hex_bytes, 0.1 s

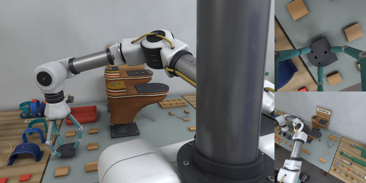R -280 456 543, 0 100 0, 71 0 -70, 57, tips 0 -34 199, 31 18 199, -30 18 199. Base. Camera 485, 0 38 93, 100 0 0

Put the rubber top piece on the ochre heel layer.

80E7F679F800800800C27800800800800800800800800800800800800
